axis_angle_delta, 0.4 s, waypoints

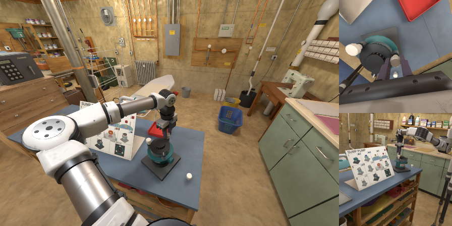R 699 8 175, 0 0 -100, 76 -65 0, 27. Base. Camera 258 0 628, 82 -1 -57, -1 -100 0

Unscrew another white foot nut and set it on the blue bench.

position: 0.0 -0.1 0.1; rotation: -0.01 0.00 1.00 55.0; gripper: 1.8
base: 0.0 0.0 0.0
